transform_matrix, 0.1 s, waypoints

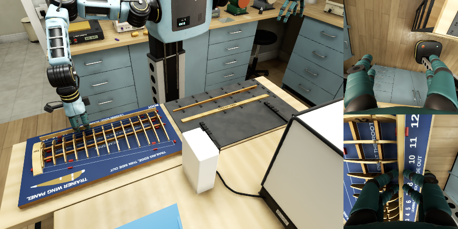R 256 -608 917, -1 -1 -100, -98 19 0, 5, tips 18 -10 131, 19 11 131, -19 11 131, -19 -10 131. L 303 505 1111, 0 0 -100, 0 -100 0, 112, tips 19 66 131, 19 -66 131, -19 -66 131, -19 66 131. Base. Camera 946 -637 1482, -64 40 -66, 55 83 -3
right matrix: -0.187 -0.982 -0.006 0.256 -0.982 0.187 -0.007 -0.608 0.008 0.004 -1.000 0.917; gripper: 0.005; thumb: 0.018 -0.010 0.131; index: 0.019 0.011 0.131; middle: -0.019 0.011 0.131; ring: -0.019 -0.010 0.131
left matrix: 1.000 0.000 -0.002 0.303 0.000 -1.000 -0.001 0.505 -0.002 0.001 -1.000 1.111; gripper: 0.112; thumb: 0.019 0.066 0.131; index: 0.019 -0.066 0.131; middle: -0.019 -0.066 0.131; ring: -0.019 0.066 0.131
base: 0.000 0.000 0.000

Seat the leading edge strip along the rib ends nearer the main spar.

right matrix: -0.195 -0.981 0.000 0.253 -0.981 0.195 0.009 -0.606 -0.009 0.001 -1.000 0.916; gripper: 0.000; thumb: 0.018 -0.002 0.127; index: 0.019 -0.003 0.124; middle: -0.019 -0.004 0.124; ring: -0.019 0.003 0.125
left matrix: 1.000 0.000 -0.001 0.303 0.000 -1.000 -0.001 0.506 -0.001 0.001 -1.000 1.111
base: 0.000 0.001 0.000
